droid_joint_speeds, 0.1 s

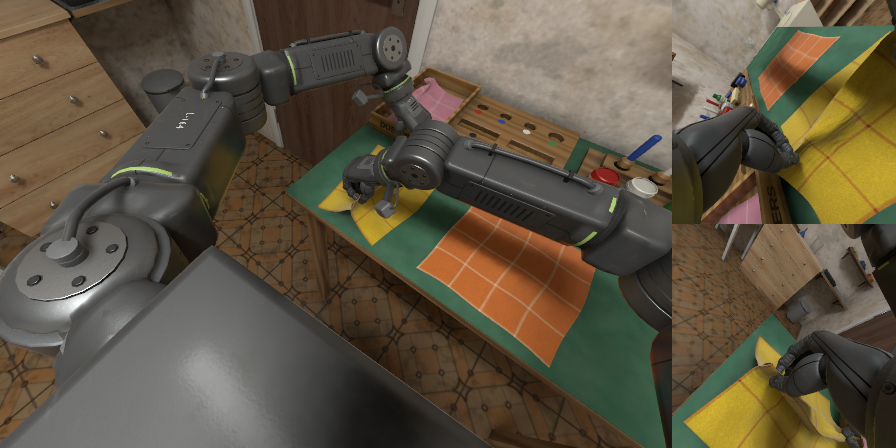R joints 82 3 -92 95 70 -51 9, 416 194 854, 11 2 -99, 9 100 3, 0, tips 16 31 105, 18 42 101, 4 38 98, -10 50 102, -24 52 92. L joints 83 38 -86 65 120 -71 -77, 596 177 854, 8 -1 -100, 9 100 0, 0, tips 16 -30 105, 16 -39 99, 4 -38 98, -11 -50 102, -23 -53 92. Torso joints 623. Base. Head 34 57. Camera 112 41 1279, 44 30 -84, 57 -82 0

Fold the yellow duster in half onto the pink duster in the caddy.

[0.14, 0.01, 0.17, 0.05, 0.15, -0.15, 0.05, 1.00, 0.000, 0.000, 0.000, 0.000, 0.000, 0.000, 0.000, 0.000, 0.000, 0.000, 0.000, 0.000, 0.000, 0.000, 0.000, 0.13, 0.09, 0.09, 0.17, -0.03, -0.04, 0.12, 1.00, 0.000, 0.000, 0.000, 0.000, 0.000, 0.000, 0.000, 0.000, 0.000, 0.000, 0.000, 0.000, 0.000, 0.000, 0.000, 0.000, 0.000, 0.000, 0.00, 0.00, 0.00]
